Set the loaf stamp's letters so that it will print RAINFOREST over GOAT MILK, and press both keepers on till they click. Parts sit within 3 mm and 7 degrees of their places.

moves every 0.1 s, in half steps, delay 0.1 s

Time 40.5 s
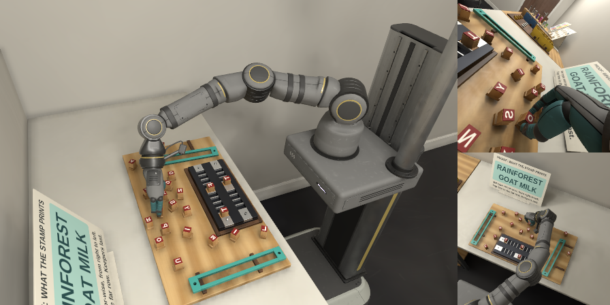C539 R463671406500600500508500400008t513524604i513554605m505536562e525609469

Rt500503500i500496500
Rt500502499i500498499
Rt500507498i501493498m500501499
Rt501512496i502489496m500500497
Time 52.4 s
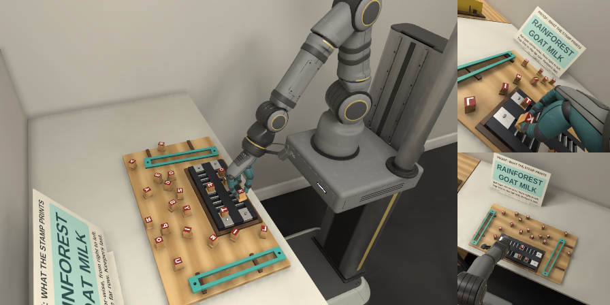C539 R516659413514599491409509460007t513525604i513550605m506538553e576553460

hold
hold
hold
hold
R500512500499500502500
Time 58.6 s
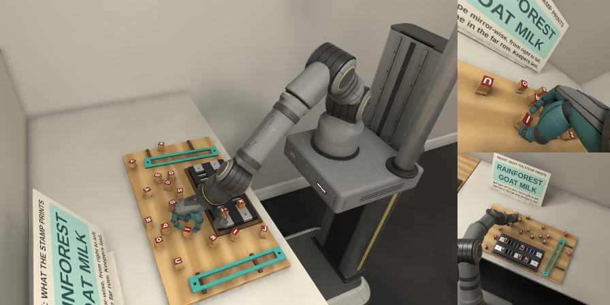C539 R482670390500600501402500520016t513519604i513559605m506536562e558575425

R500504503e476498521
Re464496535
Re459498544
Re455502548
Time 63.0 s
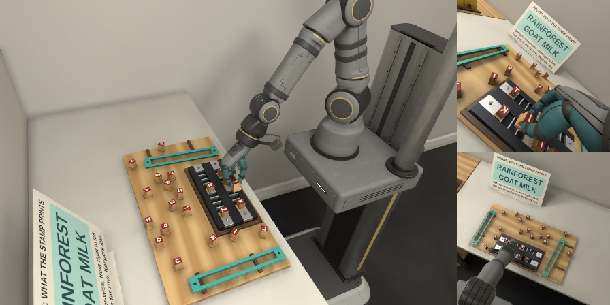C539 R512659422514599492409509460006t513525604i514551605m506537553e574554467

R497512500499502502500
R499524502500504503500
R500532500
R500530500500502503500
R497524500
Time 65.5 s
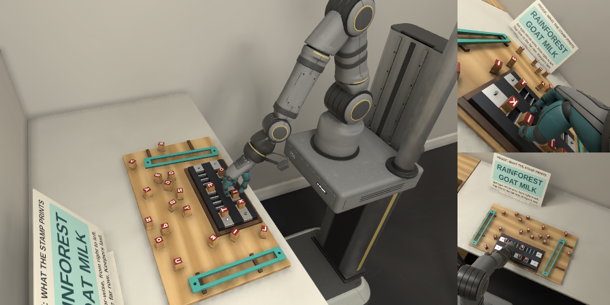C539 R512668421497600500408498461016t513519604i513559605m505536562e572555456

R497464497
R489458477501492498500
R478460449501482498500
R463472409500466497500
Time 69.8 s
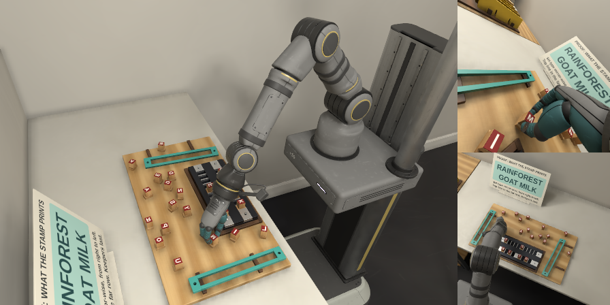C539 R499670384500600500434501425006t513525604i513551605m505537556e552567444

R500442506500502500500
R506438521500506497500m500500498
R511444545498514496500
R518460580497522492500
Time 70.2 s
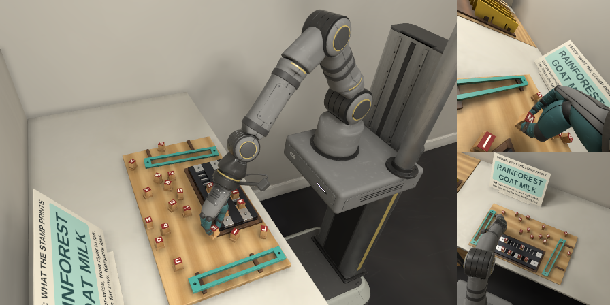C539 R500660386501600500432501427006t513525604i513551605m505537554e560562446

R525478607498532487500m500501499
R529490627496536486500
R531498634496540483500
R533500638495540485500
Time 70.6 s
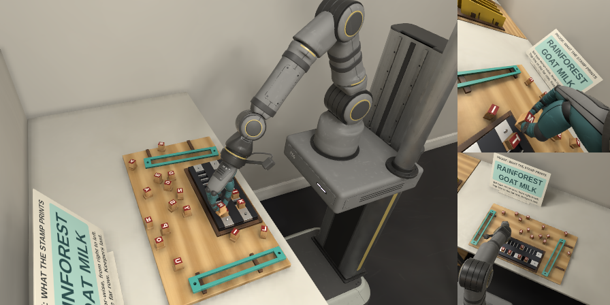C539 R503657402506600498422504438006t513525604i513551605m505538553e566558453

R531502634495538485500
R529508616495532488500
R523514589496526489500
R513512554
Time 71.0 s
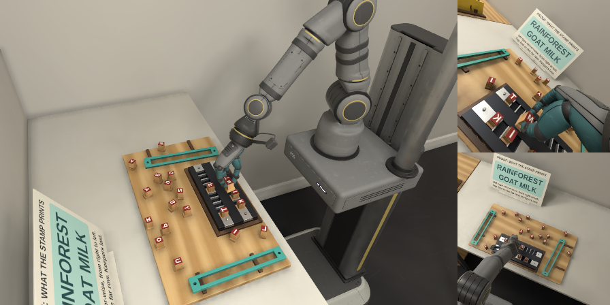C539 R509658423513599492410508456006t513525604i513551605m505538553e575554462

R507508528500508497500
hold
R499502504
hold
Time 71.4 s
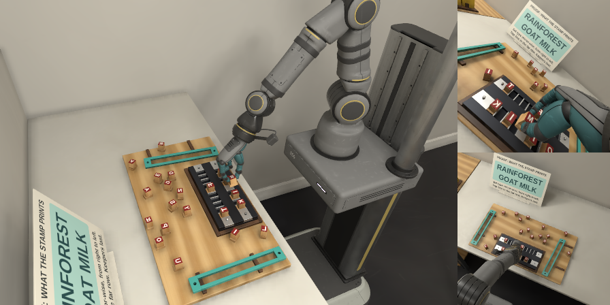C539 R510659426514599491409509459006t513525604i513551605m505538553e576553462

hold
R500514500502500501500
R500528500503502503500
R500536500
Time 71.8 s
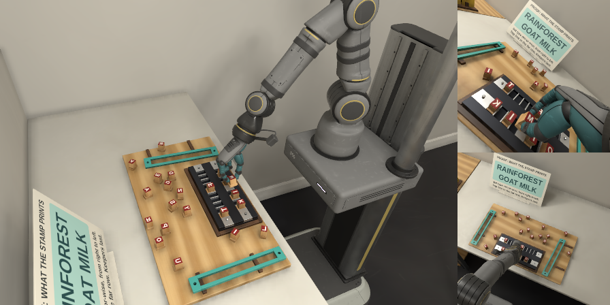C539 R510661426514599492409509460006t513525604i513551605m505538553e574554462

R499534502e459510525
R502526501e469508518
R500518503e480506504
R496510502e490504494
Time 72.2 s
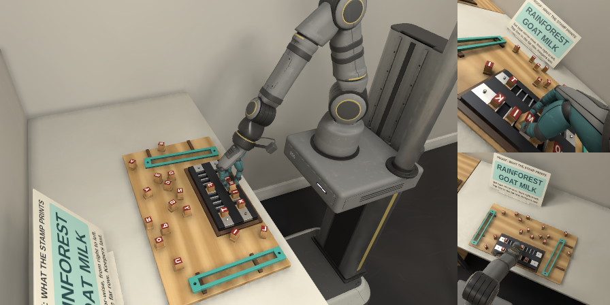C539 R510665426513599492409509461006t513525604i513551605m505538553e569555465

R494508500e494502489
R500512500503498503500e500502473
R504512498508498507500e510500455
R503506497509500514500e520498443
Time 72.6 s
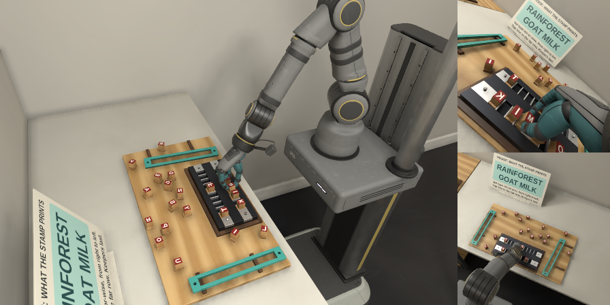C539 R510667426512599494409509460006t513525604i513551605m505538553e568555461

R503502497511500518500
R504504498511502521500
R504504498511500521500t501510497i501492497e533504436
R501502498t500503499i500497499
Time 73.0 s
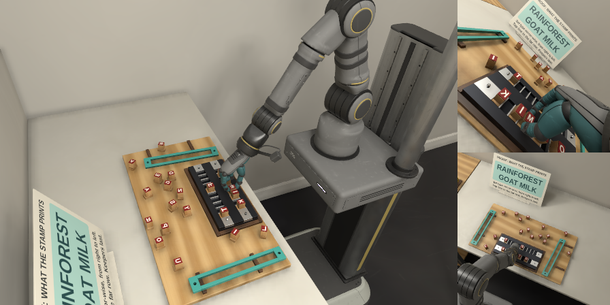C539 R511668426503600499408502460006t513525604i513551605m505538553e572555452

R497500500506500508500t500499500i500501500
Rt500498500i500501500
R497500500t500498500i500502500
Rt500498500i500502500
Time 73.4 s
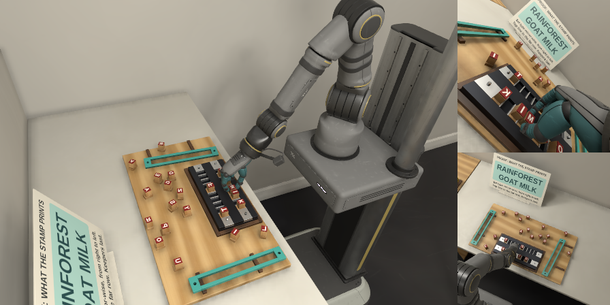C539 R510668426499600501408500460009t513523604i513553605m505538553e575556449

Rt500496500i500504500
Rt500497500i500504500m500500502
Ri500504500m500500503
Rm500500505
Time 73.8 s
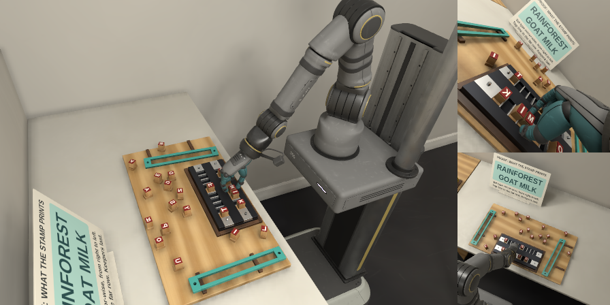C539 R510668426499600502408500460014t513520604i513557605m505538554e575556448

Rm500500505
R499498502i500501500m500500505
R499494502m500500502
R499480502m500500502e519494512
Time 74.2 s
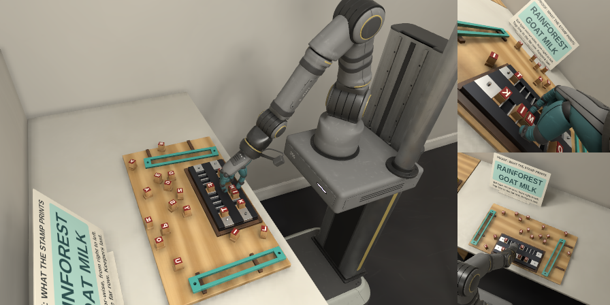C539 R510668426499600502408500460016t513520604i513559605m505537560e575556449

R500464497500498500500e530488524
R500458476500488500500
R500460452500476500500m500500501
R498472421500460500500m500500501
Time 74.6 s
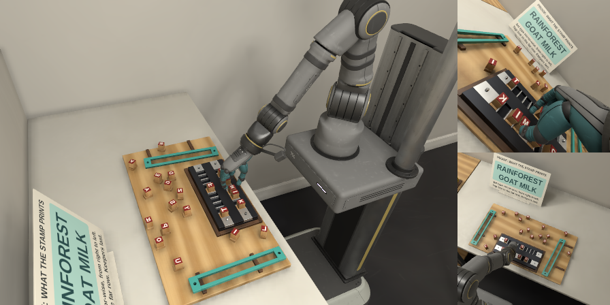C539 R511663423499600502410500456016t513520604i513559605m505537561e578554453

R499484398498450499500
R499492377498440499500m500500501e460512478
R502498361497432497500
R506506369498434496500
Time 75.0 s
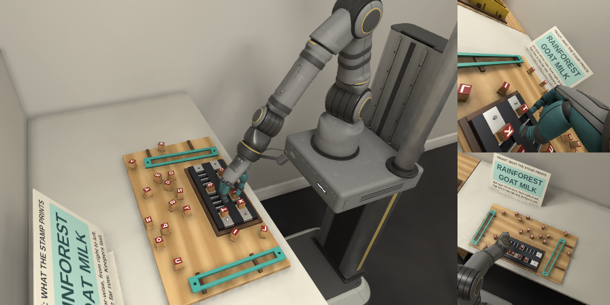C539 R510660405499600501427499431016t513520604i513559605m505537562e573555451

R506514393498444496500
R504516429500462497500
R503510460
hold
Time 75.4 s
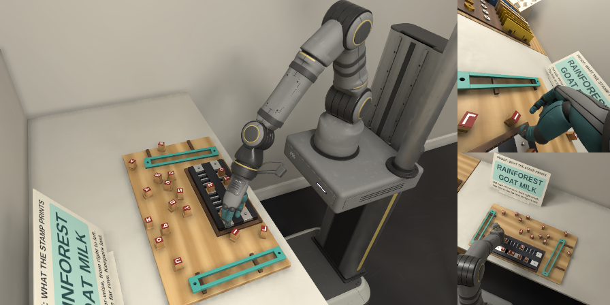C539 R511662391500600501446501416016t513520604i513559605m505537562e568559445

hold
hold
hold
R501516498
R505534497499498502500
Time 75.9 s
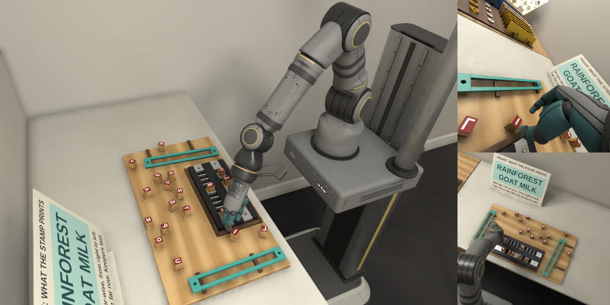C539 R511663390500600500448500415016t513520604i513559605m505537562e567559444

R505544497
R504542498
R502530501
R500518500t500502500i500499500
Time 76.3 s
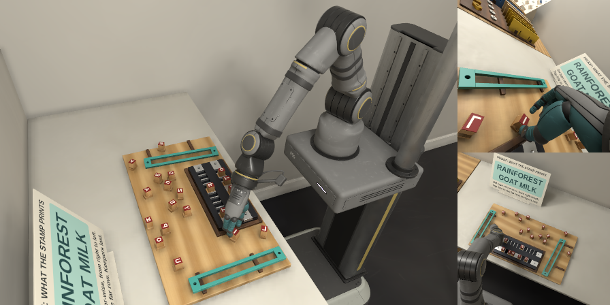C539 R512669389499600500448500414016t513520604i513559605m505537562e564562441

Rt500504500i500493500
Ri500491500
Rt500503500i500496500
R499500502t500503500i500496500
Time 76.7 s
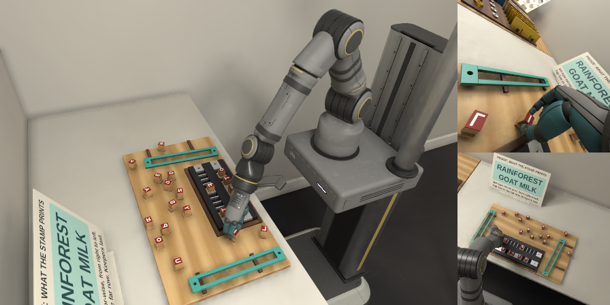C539 R512671389499600500448500414010t513523604i513554605m505537562e563562441

hold
Rt500499500i500499500
Rt500504499i500496498m500499500
Rt501509498i502491497m500500498
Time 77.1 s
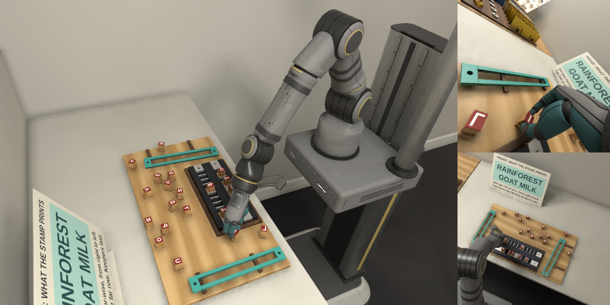C539 R512671389499600500448500414008t513524604i513552606m505537562e563562441

Rt501513497i502488496m500500497
Rt501512496m500500497
Rt501513496i502488496m500500497
hold
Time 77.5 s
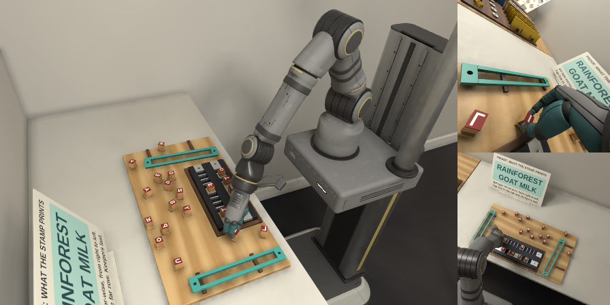C539 R512671389499600500448500414006t513525604i513551605m505537559e563562441

Rm500500497
R500496500
R500486500
R499472502m500500498
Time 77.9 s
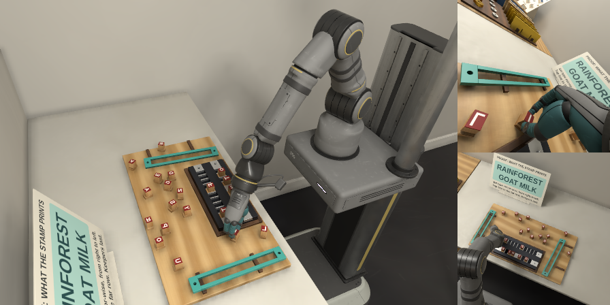C539 R512671389499600500448500414006t513525604i514551605m505537556e563562441

R499454502
R498444506498502499500
R489440525500508497500i501488496m500500498
R476444551500518494500
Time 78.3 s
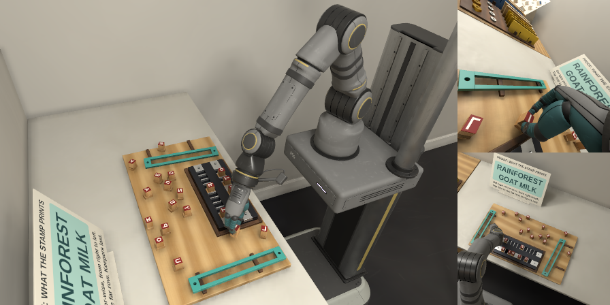C539 R512665389499600500448500414006t513525604i514551605m505537555e566560444

R457460588501532490500
R443478620499544486500
R433492640498552485500
R429498651498556485500
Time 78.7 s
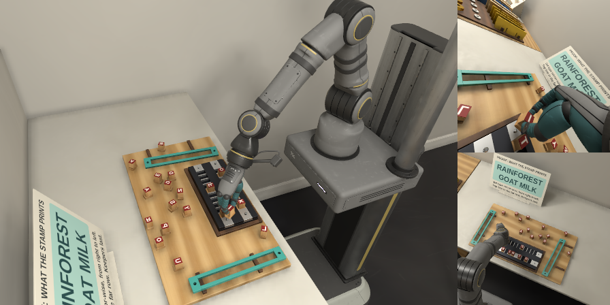C539 R507658400504600499437502423006t513525604i514551605m505537553e570557449

R429500653496556486500
R430500649496556486500
R440506629496548489500
R455510599497536492500
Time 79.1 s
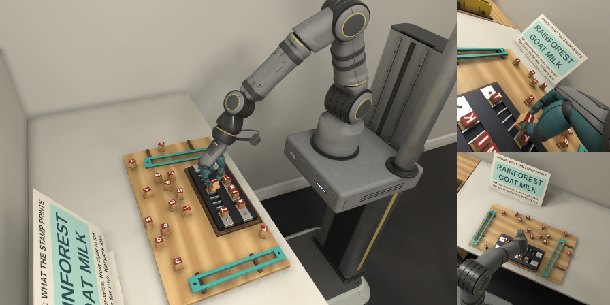C539 R495658426512599494415507448006t513525604i513551605m505537553e567557454

R473512561498522496500
hold
hold
R497500503
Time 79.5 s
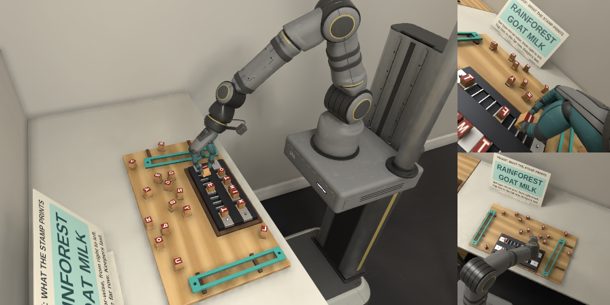C539 R490659436514599491409509459006t513525604i513551605m505537553e564558454

Rt503512497m500501500
hold
R500506500501502498500
R500518500503506497500
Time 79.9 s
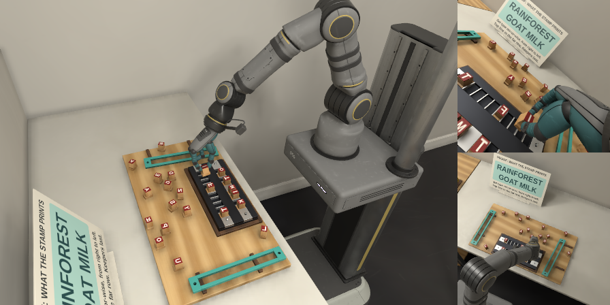C539 R490659437513599491409509459006t514525604i513551605m505538553e564558454

R498528499504508495500
R498532499
R500528500
R499522502t500512496
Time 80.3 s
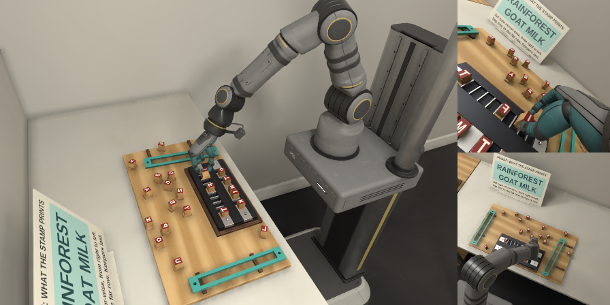C539 R490663436515599492408511463006t515525604i513551605m505538553e561559453

R499516502
R495508503
R494506500500500503500
R498506499505500510500
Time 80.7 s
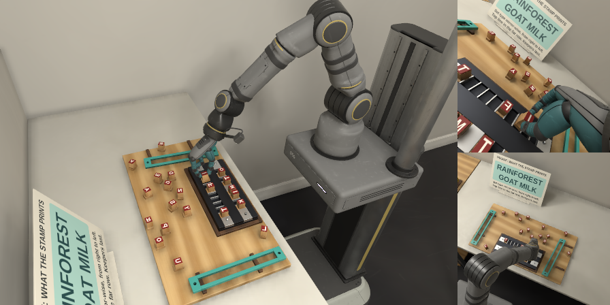C539 R490666436515599493408511463006t514526604i513551605m505538553e560560452

R503508497510500516500
R508512494513500522500e513494501
R510512495516500522500t500509498i501493498
R508510497t500502500i500498500
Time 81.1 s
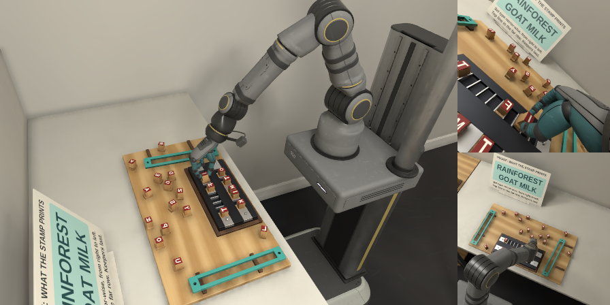C539 R490667436506600497407505463007t513524604i514550605m505538553e561559453

Rt501499500i500501500
Rt501499500i500501500
Rt501498500i500502500
Rt500498500i500502500
